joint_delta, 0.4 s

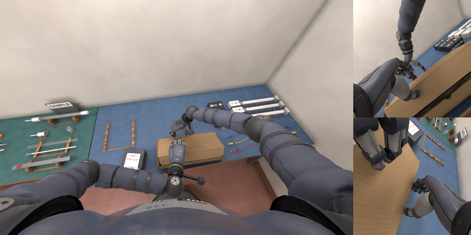R joints 56 14 -95 59 -92 47 129, 498 -23 847, -2 -23 -97, -2 97 -23, 56, tips 14 11 125, 20 83 126, 4 82 125, -13 85 122, -27 87 109. L joints 28 19 -100 107 -40 -89 99, 362 -26 936, 46 -8 -89, -89 5 -46, 57, tips 14 -12 124, 21 -84 125, 4 -84 126, -13 -85 121, -27 -87 110. Torso joints 892. Base. Head 0 56. Camera 121 0 1592, 57 0 -82, 0 -100 0

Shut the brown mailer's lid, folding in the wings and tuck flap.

R499500500500501500498495t502503500i501498499m500500500r500500500l500499500 L471490477527438450485499t501501500i500501500m500501500r500500500l500500500 B500500500 E500499
